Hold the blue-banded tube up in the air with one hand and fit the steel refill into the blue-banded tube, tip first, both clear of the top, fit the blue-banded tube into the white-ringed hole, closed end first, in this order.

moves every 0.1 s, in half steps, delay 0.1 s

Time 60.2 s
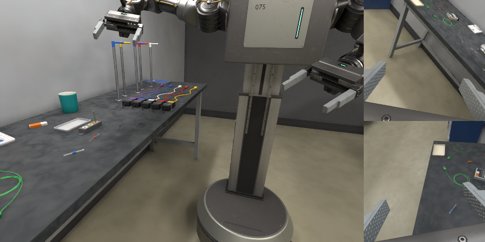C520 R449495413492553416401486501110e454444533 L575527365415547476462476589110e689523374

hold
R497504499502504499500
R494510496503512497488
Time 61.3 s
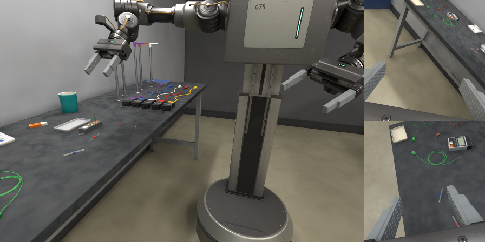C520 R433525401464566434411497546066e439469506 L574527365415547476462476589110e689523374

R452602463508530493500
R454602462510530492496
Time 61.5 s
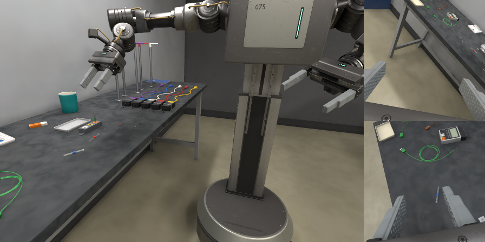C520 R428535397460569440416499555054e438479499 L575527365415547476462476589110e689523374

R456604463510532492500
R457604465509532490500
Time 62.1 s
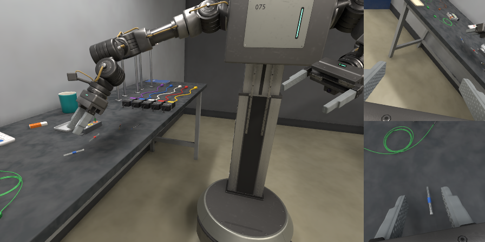C520 R417566387452577457434500575050e442502480 L575527365415547476462476589110e689523374

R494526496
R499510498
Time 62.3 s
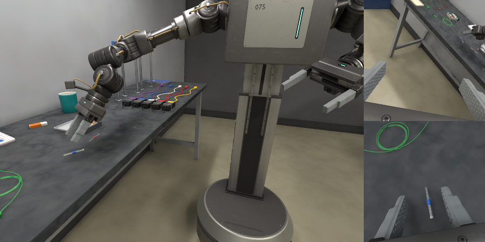C520 R416569387451577458435500576050e443504479 L575527365415547476462476589110e689523374

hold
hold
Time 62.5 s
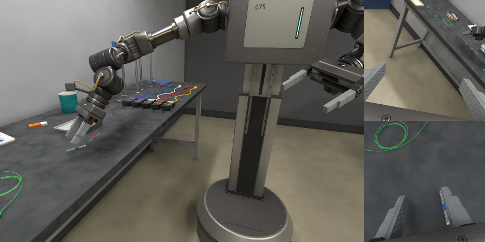C520 R416569387451577458435500576050e443504479 L575527365415547476462476589110e689523374

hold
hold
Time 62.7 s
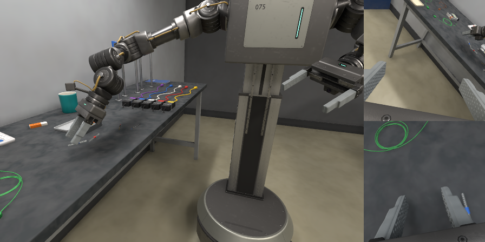C520 R416569387451577458435500576050e443504479 L575527365415547476462476589110e689523374

R496492517
R487486535
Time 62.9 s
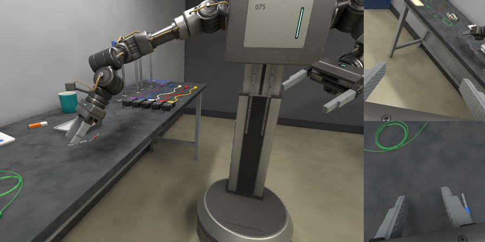C520 R416569388451577458435500576050e443503480 L575527365415547476462476589110e689523374

R480488561
R477496575
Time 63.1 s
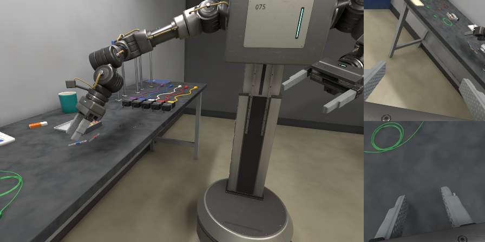C520 R414567393451577458435500576050e442500485 L575527365415547476462476589110e689523374

R480506565500502500500
R486512542
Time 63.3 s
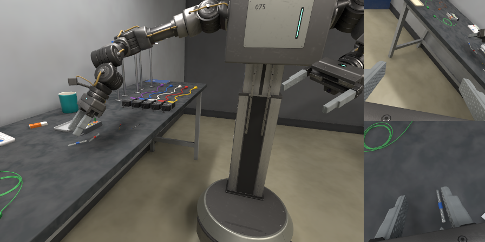C520 R411568401451577459435500576050e441496491 L575527365415547476462476589110e689523374

R494512517
hold
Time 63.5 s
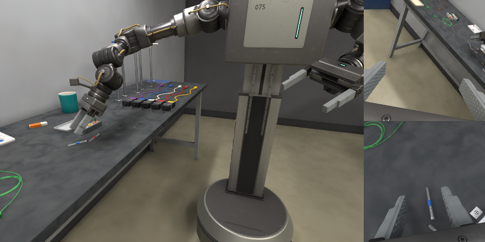C520 R410569403451577459436500577050e440495493 L575527365415547476462476589110e689523374

hold
hold
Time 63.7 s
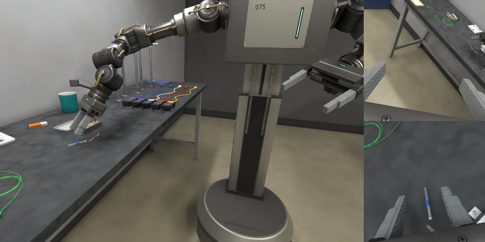C520 R410569403451577459436500577050e440495493 L575527365415547476462476589110e689523374

R493508494500500500477
R487518488500500500468
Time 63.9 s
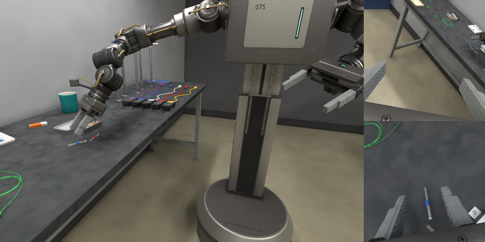C520 R410570403451577459436500577050e441495493 L575527365415547476462476589110e689523374

R483528483500502500500
R479532484
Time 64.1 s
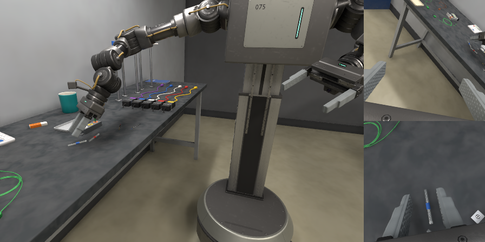C520 R408573401451577459436500577022e441498491 L575527365415547476462476589110e689523374

R485528489
R492520495
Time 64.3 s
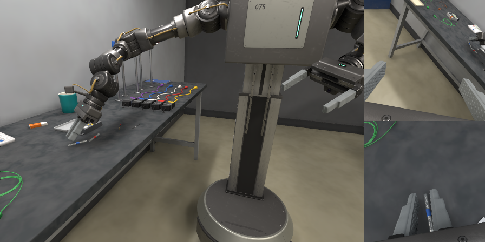C520 R406576400451577459436500577018e442500489 L574527365415547476462476589110e689523374

hold
R500502500
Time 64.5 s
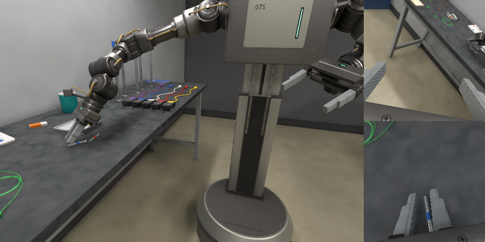C520 R406577399450577459436500577018e442501489 L575527365415547476462476589110e689523374

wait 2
R500502500500500500496
hold
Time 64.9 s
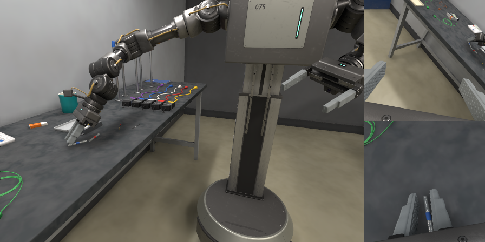C520 R406577399450577459436500577018e442501488 L575527365415547476462476589110e689523374

R500504500
R500504500
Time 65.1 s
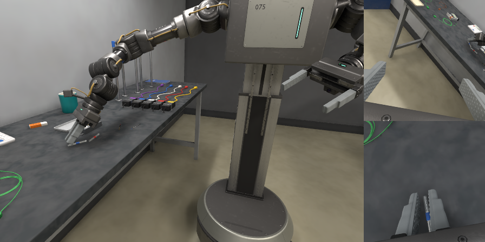C520 R406577399450577459436500577014e442501488 L575527365415547476462476589110e689523374

R502506499
R502506499
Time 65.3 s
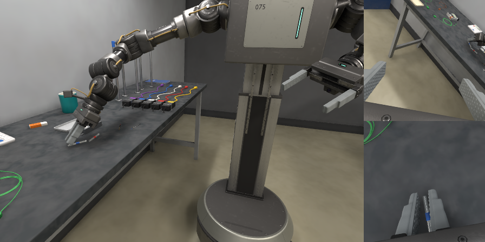C520 R406578399450577459436500577014e442502488 L575527365415547476462476589110e689523374

R500506500
R500506500
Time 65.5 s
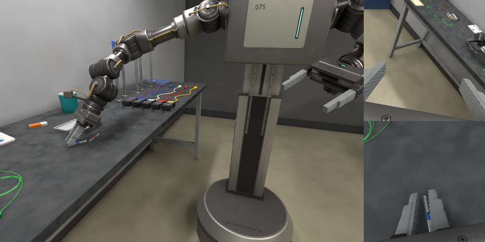C520 R406579399450577459436500577014e442502488 L575527365415547476462476589110e689523374

R500506500
R500506500
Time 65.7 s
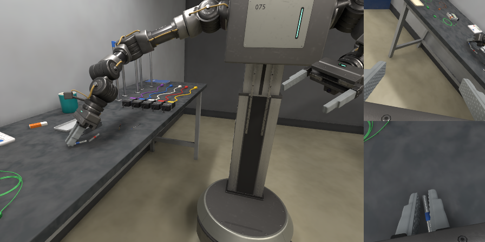C520 R406579399450577459436500577014e443502488 L575527365415547476462476589110e689523374

R500500500
hold
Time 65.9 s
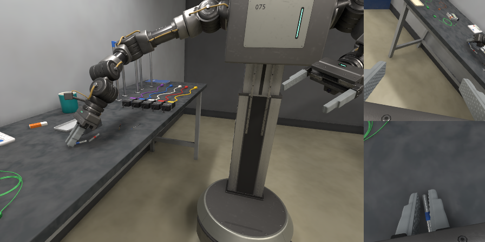C520 R406579399450577459436500577014e443502488 L575527365415547476462476589110e689523374

hold
hold
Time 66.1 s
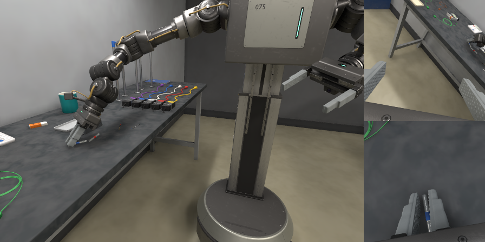C520 R406579399450577459436500577014e443502488 L575527365415547476462476589110e689523374

hold
hold
R500500500500500500486
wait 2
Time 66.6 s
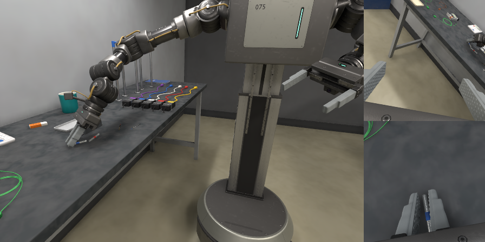C520 R406579399450577459436500577014e443502488 L575527365415547476462476589110e689523374

hold
hold
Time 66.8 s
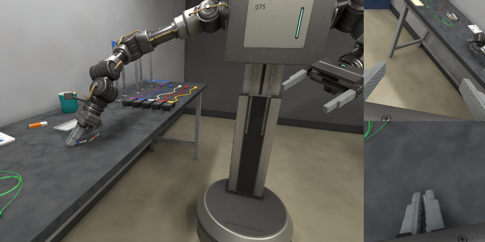C520 R406579399450577459436500577006e443502488 L575527365415547476462476589110e689523374

hold
R503488501 L496502501509500496500
R508474499499500496500 L489502506519500495489
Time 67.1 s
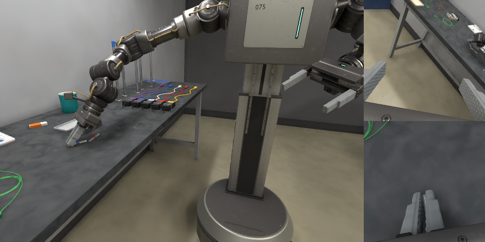C520 R406579399450577459436500577006e442502488 L575527365415547477462476589110e688522373

R528452494494498489500 L470504511533498492500
R554436490490494478500 L449508519544498487471
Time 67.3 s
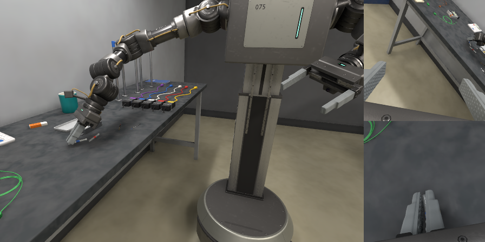C520 R407576399452577458436502577006e442500489 L573527366416551481461469587110e684519369

R585430487488490468500 L423506529553498486500
R609434482485488461500 L405508536554498486470
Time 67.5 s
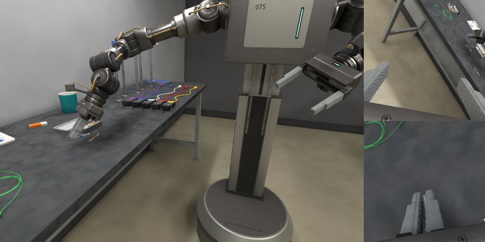C520 R412571398457578455435508576006e441497491 L569528367418555487460460582095e680517366

R623442481484488459500 L391508539550500485500e370470468
R630448481483488461500 L383508542548500486481e373462475
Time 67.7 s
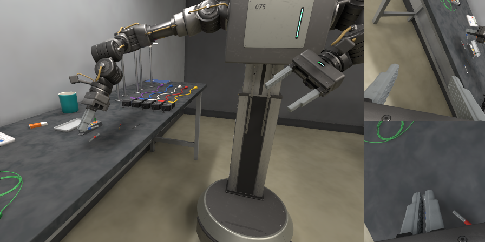C520 R426562396472581448434523572006e440491494 L556529372421562501456443570065e660513360

R630454481484488463500 L383508540544498487500e376470489
R633456479484488463500 L383508540544498487480
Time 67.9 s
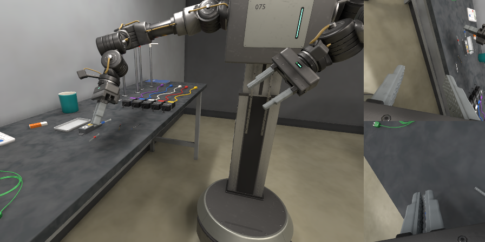C520 R439557394485580443435536567006e439490495 L544530376425565511453435559048e648509359

R635456479486488463500 L381508543545498489500
R631458480484486463500 L381508543543498490487
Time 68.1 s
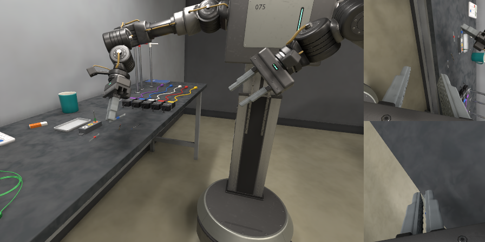C520 R452552392497578438438547563006e439490495 L531531380428565522450428548031e635508360

R632460482483486460500 L380510545545498489500
R622466484483488460500 L384510544547498489500
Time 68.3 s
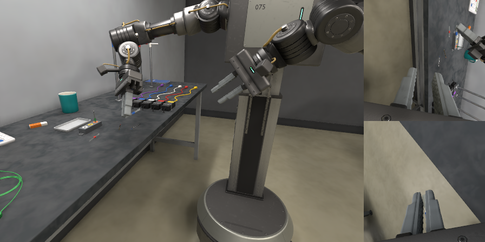C520 R466548390510575434442558557006e440491495 L519532385430564532446424536022e622506364

R593472486485490467500 L393514545545498489500
R559482493490492478500 L408516539539498490500
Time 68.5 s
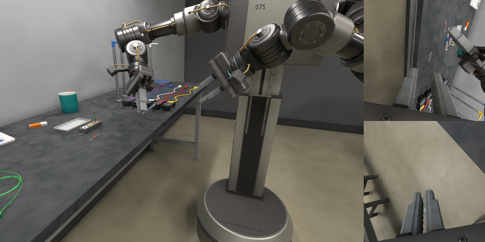C520 R478545389522568431449569551006e440492495 L507533389433561542443421522022e610504369

R531492497 L432514530526498495500
R513498499499498496500 L458510518514498497500
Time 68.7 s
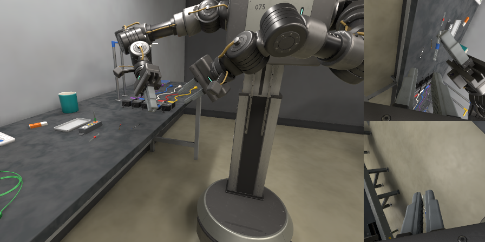C520 R482543388528565429452573548006e440493495 L498535393435557550439421511022e601501374

R504498499 L481506507504498500500
hold
